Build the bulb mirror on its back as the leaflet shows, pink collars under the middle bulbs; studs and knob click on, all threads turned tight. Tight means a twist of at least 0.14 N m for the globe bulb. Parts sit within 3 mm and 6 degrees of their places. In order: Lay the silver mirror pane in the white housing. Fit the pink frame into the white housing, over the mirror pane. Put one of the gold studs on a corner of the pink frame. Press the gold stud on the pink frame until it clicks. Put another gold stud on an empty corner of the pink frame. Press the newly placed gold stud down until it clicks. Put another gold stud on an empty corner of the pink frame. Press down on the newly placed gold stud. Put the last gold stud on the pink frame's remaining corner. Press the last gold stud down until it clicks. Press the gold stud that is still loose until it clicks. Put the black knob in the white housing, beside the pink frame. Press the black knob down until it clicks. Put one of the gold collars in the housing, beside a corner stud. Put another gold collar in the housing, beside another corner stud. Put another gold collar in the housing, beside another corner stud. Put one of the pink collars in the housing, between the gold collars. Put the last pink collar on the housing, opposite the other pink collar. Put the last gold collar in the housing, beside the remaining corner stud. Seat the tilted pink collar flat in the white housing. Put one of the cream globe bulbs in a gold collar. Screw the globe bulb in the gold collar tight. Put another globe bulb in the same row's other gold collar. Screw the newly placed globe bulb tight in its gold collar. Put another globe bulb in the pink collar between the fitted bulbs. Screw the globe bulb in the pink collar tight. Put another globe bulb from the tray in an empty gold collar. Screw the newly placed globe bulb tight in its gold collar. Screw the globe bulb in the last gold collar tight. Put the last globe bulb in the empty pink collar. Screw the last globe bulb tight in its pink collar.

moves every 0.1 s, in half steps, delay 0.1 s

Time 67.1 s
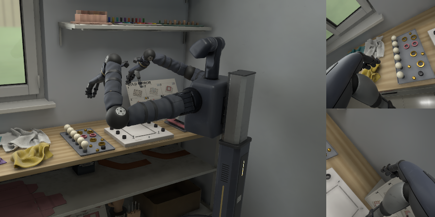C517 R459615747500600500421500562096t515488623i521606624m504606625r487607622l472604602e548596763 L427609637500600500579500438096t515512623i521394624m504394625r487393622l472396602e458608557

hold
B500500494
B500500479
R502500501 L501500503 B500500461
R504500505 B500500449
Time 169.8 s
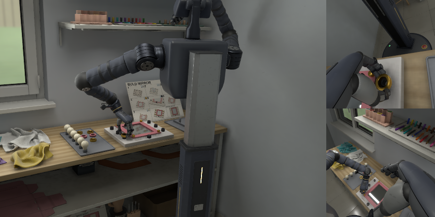C517 R525516703474587458415500553096t515488623i521606624m504606625r487607622l472604602e601535744 L451677692500600500411500545031t516477624i523431625m506431625r490458556l478458551e406591643

L500502500
hold
hold
L500510500
L500518500t500491498i500504499m500505498r500499500
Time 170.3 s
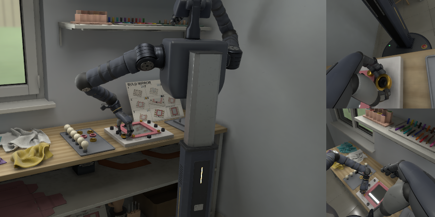C517 R525516703474587458415500553096t515488623i521606624m504606625r487607622l472604602e601535744 L451678692500600500411500545031t516477624i523431625m506431625r490458556l478458551e406592643

L501514498t500497500i500501500m500502500
L500504500t500501500i500499500m500499500r500501500
L496486500t500502500i500498500m500498500r500501500
L484470499t500503500i500496500m500496500
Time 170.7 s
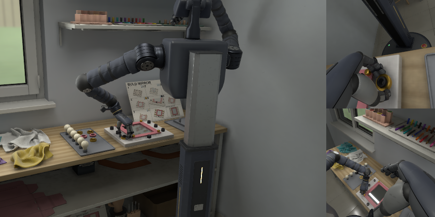C517 R525516703474587458415500553096t515488623i521606624m504606625r487607622l472604602e601535744 L451680692500600500411500545034t515479624i524430626m506429626r490458556l478458551e407593643

L454472498t500504500i500496500m500496500
L422480497t500504500i499493500m500495499r500501502l501502502
L402492499t500503500i500495500r500501506l500502505
L391500499i500498500m500511498r500501505l500501504
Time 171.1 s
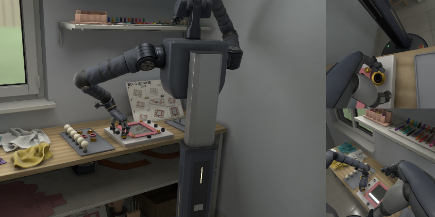C517 R525516703473587458415500553096t515488623i521606624m504606625r487607622l472604602e601535744 L440675691501600500411501545053t515483624i523423626m506406627r490459557l478460552e405589640

L391504501m499516498l500501506
L397502496m500504500r500500502
L406502496r500500502l501500504e499492509
L416506495m500499501r500500502e501498517
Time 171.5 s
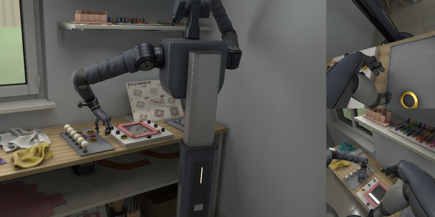C517 R524516703474587458415500553096t515488623i521606624m504606625r487607622l472604602e601535744 L417675690501600500410501545046t515484624i524422626m506423625r490460562l478461558e404587639

L443516498r500500502
L471526498r500500502
L490520501r500500502
hold
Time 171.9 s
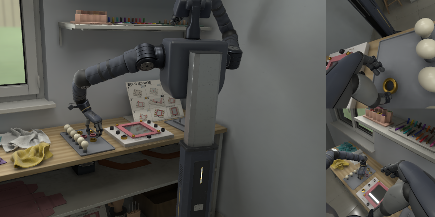C517 R525516703474587458415500553096t515488623i521606624m504606625r487607622l472604602e601535744 L406679690501600500411501545046t515484624i524422626m506423626r490460565l479461560e405588643

hold
L501498498
hold
hold
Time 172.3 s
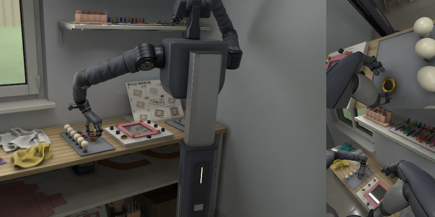C517 R525516703474587458415500553096t515488623i521606624m504606625r487607622l472604602e601535744 L406679690500600500411500545046t515484624i524422626m506423626r490460566l479461560e405589643

L499518502
L499536502t500496500i500505500m500505500
L499534502t500495500
L499522502i500506500m500506500
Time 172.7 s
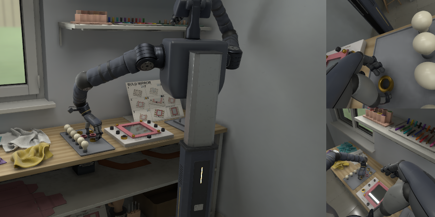C517 R525516703474587458415500553096t515488623i521606624m504606625r487607622l472604602e601535744 L406684690500600500411500545042t515482624i524425626m506425626r490460566l479461560e406591645

L500510500t500496500i500506500m500506500
Lt500496500i500506500m500506500
Lt500499500i500507500m500506500
L498500499i500502499m500501499
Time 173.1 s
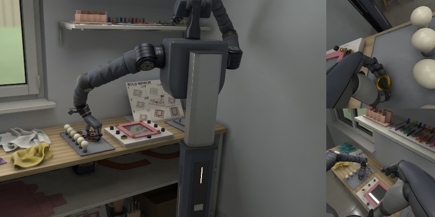C517 R525516703474587458415500553096t515488623i521606624m504606625r487607622l472604602e601535744 L406686690500600500411500545034t515479625i524430626m506431626r490460566l479461560e407593646

L499484502t500492498i499504498m500503498r500500499l500500499
L503462507t501484496i499505498m500505497r500500497l500500497
L513442524t501485497m500506498
L527434545t501487498i499506499r500500497l501500497
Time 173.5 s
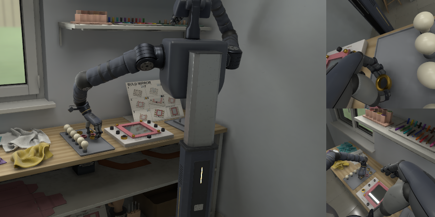C517 R524516703474587458415500553096t515488623i521606624m504606625r487607622l472604602e601535744 L406682691500600500411500545032t515478624i524432625m506431625r490460565l479461559e406591645

L542452566t500488498r500500497l501499498
L549478581l501499498e517506557
L552494588r500500497l500500498e526514572
L553498589e532516574
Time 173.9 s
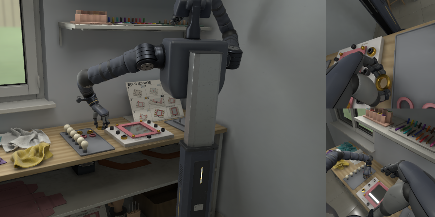C517 R525516703474587458415500553096t515488623i521606624m504606625r487607622l472604602e601535744 L415672707500600500411500545032t515478624i523431625m506431625r490460561l479460555e407589651

L554502585r500499497l500500498
L548502579
L534510556r500499498l500499498
L521518531
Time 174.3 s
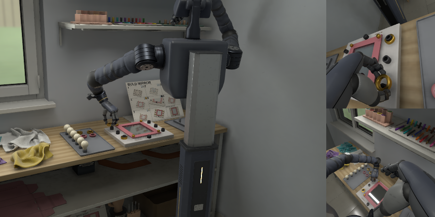C517 R525516703474587458415500553096t515488623i521606624m504606625r487607622l472604602e601535744 L426673725500600500411500545032t515478624i523431625m506431625r490459558l479460553e415593668

L509516512
L501506503r499499499l500499499
hold
hold
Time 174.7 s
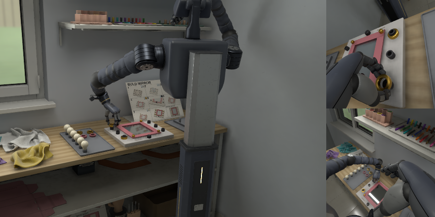C517 R525516703474587458415500553096t515488623i521606624m504606625r487607622l472604602e601535744 L428675727500600500411500545032t515478624i523431625m506431625r490458556l478459551e419595673

L497500498r500498499
L494504499
L498506499
L504510500
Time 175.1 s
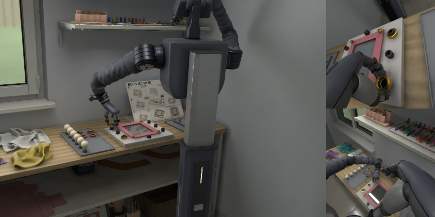C517 R525516703474587458415500553096t515488623i521606624m504606625r487607622l472604602e601535744 L427676727500600500411500545032t515478624i523431625m506431625r490457556l478458551e419595673

L503512499
L500510500
L500506500
hold
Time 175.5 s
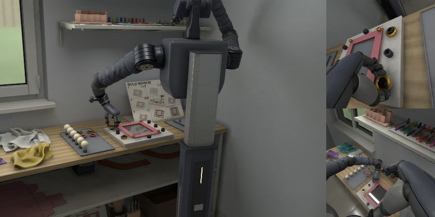C517 R525516703474587458415500553096t515488623i521606624m504606625r487607622l472604602e601535744 L427678727500600500411500545032t515478624i523431625m506431625r490457555l478458551e420596673

hold
hold
L500508500
L500516500t500491498i500505499m500505499
L500514500t500497500i500502500m500502500
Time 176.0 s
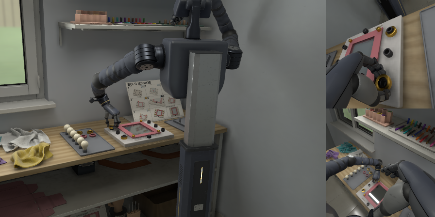C517 R525516703474587458415500553096t515488623i521606624m504606625r487607622l472604602e601535744 L427679727500600500411500545032t515478624i523431625m506431625r490457555l478458551e421596674

Lt500501500i500499500m500499500
L494486499500494500500t500502500i499498500m500498500
L483468497500484500500t500503500i500496500m500496500
L457470490500458500500t500504500i500496500m500496500
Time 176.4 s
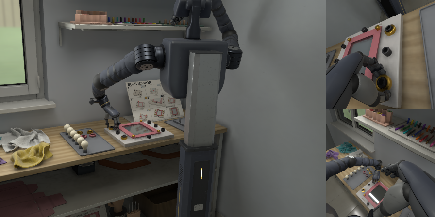C517 R525516703474587458415500553096t515488623i521606624m504606625r487607622l472604602e601535744 L427680727500600500410500543035t515480624i524430626m506429626r490457555l478458551e421597674

L432482484500432500500t500504500i500493500m500495499r500502504l501502502e457484441
L415492481500420500500i500495500l500501503
L406500482502416501500m499511498r500502507l501502506
L400506483501414503500m496526498r500500504l500501504
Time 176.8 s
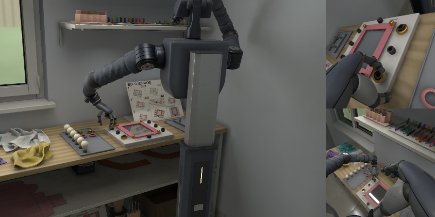C517 R526516703473587458415500553096t515488623i521606624m504606625r487607622l472604602e601535744 L417674724501600499400501502057t515484624i524423626m510400626r490458558l478460553e413594662

L407506483499414502500m498513498r500500502l500500502
L415500481501414503500m500502500r500500502l500500502e473484429
L421498480502416501500e477480434
L421500480502418501500r500500502
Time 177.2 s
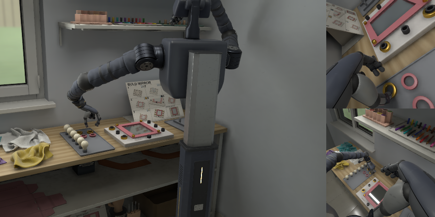C517 R524516703474587458415500553096t515488623i521606624m504606625r487607622l472604602e601535744 L396675720500600499419500441046t515485624i524422626m506424624r490459563l478460557e407592647

L424508482500424500500r500500502l501500501
L446518488500446500500l501500501
L471528494502472501500m500499500r500501501
L489520498501490503500r500501501
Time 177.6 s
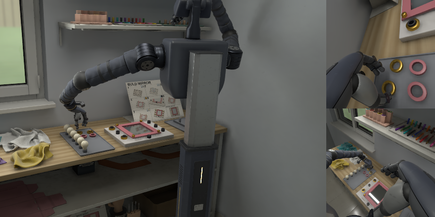C517 R525516703474587458415500553096t515488623i521606624m504606625r487607622l472604602e601535744 L382676717501600500457500410047t515484624i524422626m506423625r490459565l479461559e405590638

hold
L503498499500500500500
hold
L500504500
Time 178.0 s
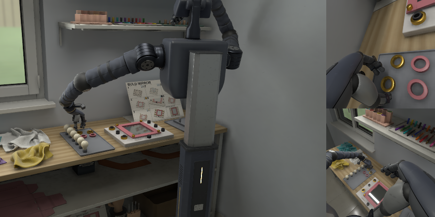C517 R525516703474587458415500553096t515488623i521606624m504606625r487607622l472604602e601535744 L380679716500600500465500406047t515484624i524422626m506422625r490460566l479461559e405591638

L498518503
L499532506t500496500i500505500m500504500
L500532504t500495500
L500522500t500495500i500506500m500504500
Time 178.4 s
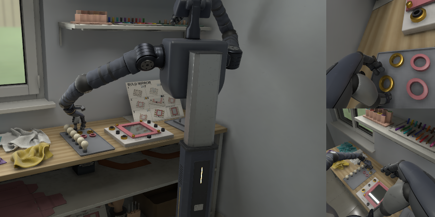C517 R525516703474587458415500553096t515488623i521606624m504606625r487607622l472604602e601535744 L379683717500600500465500406046t515484624i524423626m506423625r490460566l479461559e407594641

L500510500t500496500i500506500m500504500
Lt500496500i500506500m500504500
L501502498t500496500i500506500m500504500
L500498500t500501500i500501500m500504501
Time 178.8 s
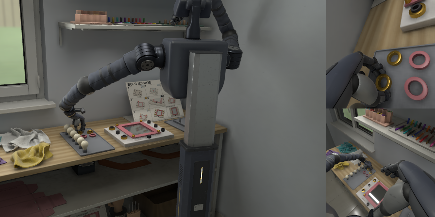C517 R525516703474587458415500553096t515488623i521606624m504606625r487607622l472604602e601535744 L379686717500600500465500406035t515479625i524430626m506428625r490460566l479461559e409596643

L500482500t500495499i500504499m500501500
L507460504t501488497i499506498m500503498r500499498l500500498
L528440512t501482496i499508498m500505497r500500497
L552434522r500500497l501500497e475448468
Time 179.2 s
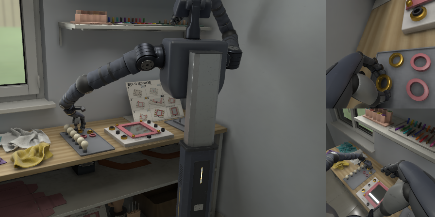C517 R524516703474587458415500553096t515488623i521606624m504606625r487607622l472604602e601535744 L380682718500600500465500406033t515479624i524432626m506430625r490460566l479461559e407593640

L576454533i499510498m500506498r500500497e482458484
L593480540t502484496m500507498r500500497l501499498e492478502
L597494545r500500497l500500498
L597498545r500500497l500500498
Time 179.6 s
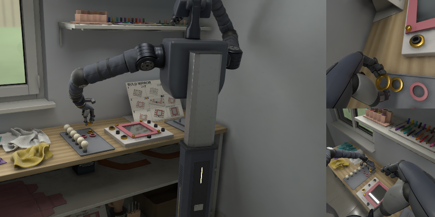C517 R525516703474587458415500553096t515488623i521606624m504606625r487607622l472604602e601535744 L395672724500600500465500406032t514478624i524432626m506430625r490460562l479460556e403585637

L598500544t502484497i498510497l500500498
L596500542r500499497l500499498
L598500544
L598500544
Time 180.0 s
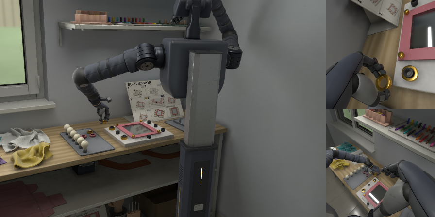C517 R525516703474587458415500553096t515488623i521606624m504606625r487607622l472604602e601535744 L416672734500600500465500406032t515478624i524432626m506430625r490460559l479460553e404586643

L597500545t503483496r499499499l500499499e516514547
L595498544e521518550
L595498544e526526549
L596500542r500499499e532532550
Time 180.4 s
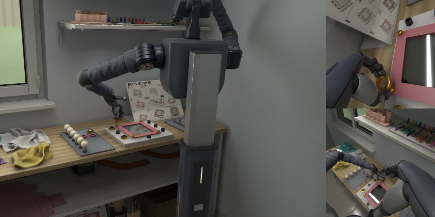C517 R525516703474587458415500553096t515488623i521606624m504606625r487607622l472604602e601535744 L438672744500600500464500407032t515478624i524432625m506430625r490459557l478459552e407589653

L596500542e537534551
L596500542e542532554
L597500545
L597498545
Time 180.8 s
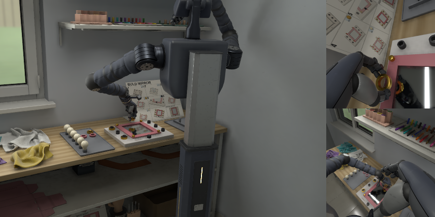C517 R525516703474587458415500553096t515488623i521606624m504606625r487607622l472604602e601535744 L457672752500600500465500406032t515478624i524432625m506430625r490458556l478458551e415596664

L594500541
L587502537
L562512529
L536520518
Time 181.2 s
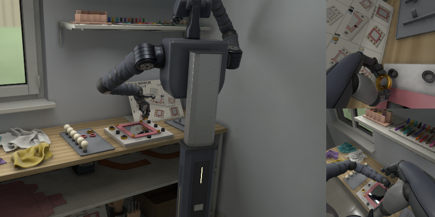C517 R525516703474587458415500553096t515488623i521606624m504606625r487607622l472604602e601535744 L480672763500600500465500406032t515478624i524432625m506430625r490458556l478458551e428603676

L515514507
hold
L498500499
hold
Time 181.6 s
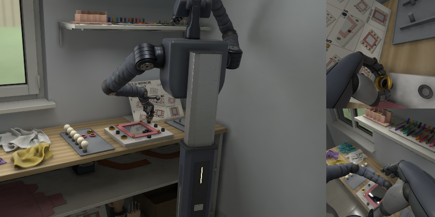C517 R525516703474587458415500553096t515488623i521606624m504606625r487607622l472604602e601535744 L485675765500600500465500406032t515478624i524432625m506430625r490458556l478458551e432605679

hold
L501502498
L499504497
L498508499
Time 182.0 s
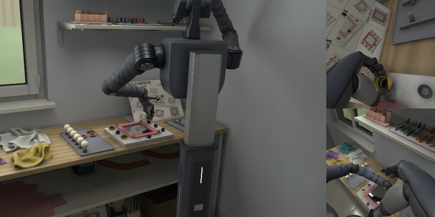C517 R525516703474587458415500553096t515488623i521606624m504606625r487607622l472604602e601535744 L485675765500600500465500406032t515478624i524432625m506430625r490458556l478458551e432605679

L496510502
L499510502
L500510500
L501508498
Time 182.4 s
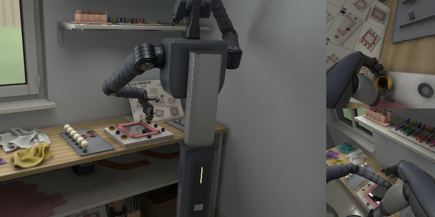C517 R525516703474587458415500553096t515488623i521606624m504606625r487607622l472604602e601535744 L484677765500600500465500406032t515478624i524432625m506430625r490458556l478458551e433606679

hold
hold
hold
L502508501
L500516500t501487498i499507499m500504499
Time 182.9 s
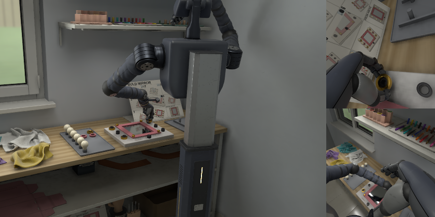C517 R525516703474587458415500553096t515488623i521606624m504606625r487607622l472604602e601535744 L484678765500600500465500406032t515478624i524432625m506430625r490458556l478458551e433606678

L500516500t500496500i500502500m500502500
L499504502t500501500i500499500m500499500
L497484498500498500500t500502500i500498500m500498500
L488464493500496500500t500503500i500497500m500497500e476484493
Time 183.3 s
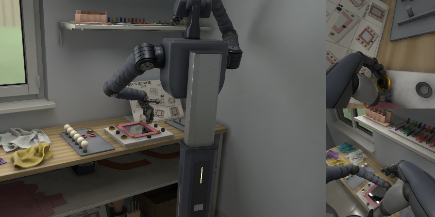C517 R525516703474587458415500553096t515488623i521606624m504606625r487607622l472604602e601535744 L484681765500600500465500406034t515479625i524431626m506430625r490458556l478458551e434607679

L465458476500486500500t500504500i500496500m500496500e457482474
L437464457500476500500t500504500i500492499m500495500r500500503l500501502
L421480445500470500500i500494499m500496500r500501504l501502505
L415494443500468500500r500502507
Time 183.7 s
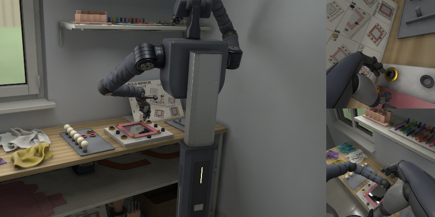C517 R525516703474587458415500553096t515488623i521606624m504606625r487607622l472604602e601535744 L477673760500600500475500403043t515483625i524426626m506425625r490458557l478459552e426604672

L413502442500468500500l500501502
L413500442499468502500m500499500r500501505l500500502
L413500442497468501500r500500502
L413500442498466499500r500500502e466478437
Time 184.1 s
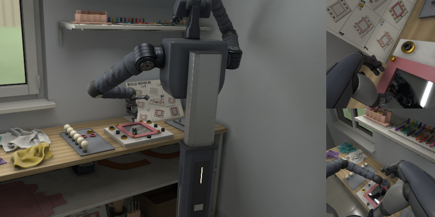C517 R525516703474587458415500553096t515488623i521606624m504606625r487607622l472604602e601535744 L458672747500600500499500400047t515484625i524422625m507423625r490460564l478461556e416603656

L415500440500466500500l500500502e469474439
L416500442500468500500i500501500
L413502442500468500500
L413502442500468500500
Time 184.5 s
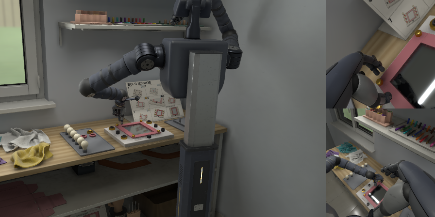C517 R525516703474587458415500553096t515488623i521606624m504606625r487607622l472604602e601535744 L439672734500600500524500403047t515484625i524422625m507422625r490460566l478461559e410598642

L415500443499468502500
L415500443499466502500
L413500442500466500500
L412500441500468500500
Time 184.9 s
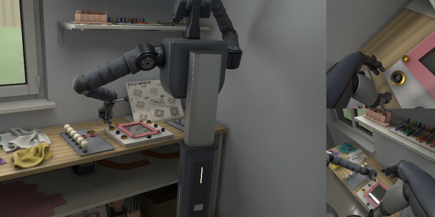C517 R525516703474587458415500553096t515488623i521606624m504606625r487607622l472604602e601535744 L422672723500600500545500411047t515484625i524423625m507422625r490460566l478460559e406592630

L413500442500468500500e486458466
L415502443500468500500e488460474
L419510445499468502500
L427520451499472502500
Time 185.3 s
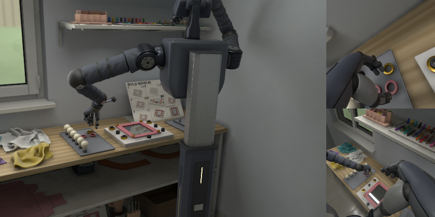C517 R525516703474587458415500553096t515488623i521606624m504606625r487607622l472604602e601535744 L400672709500600501568500427047t515485625i524423625m507422625r490460566l478460559e403583622

L454532467498482499500
L481536486500492500500
L498524496
L500506500
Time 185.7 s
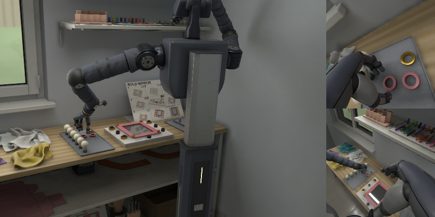C517 R525516703474587458415500553096t515488623i521606624m504606625r487607622l472604602e601535744 L390678701500600500578500437047t515484625i524423625m507422625r490460566l478460559e403583620

hold
hold
L500518504
L498534508t500495500i500503500m500504500
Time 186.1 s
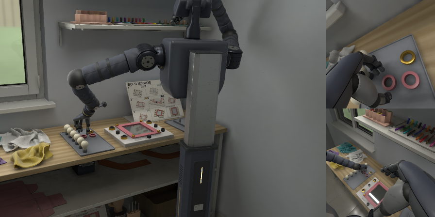C517 R525516703474587458415500553096t515488623i521606624m504606625r487607622l472604602e601535744 L390679701500600500578500438047t515485625i524423625m507422625r490460566l478460559e403584620

L499532506i500504500m500505500
L501522503t500495499i500504500m500505500
L501512498t500495499i500504500m500505500
Lt500496500i500504500m500505500
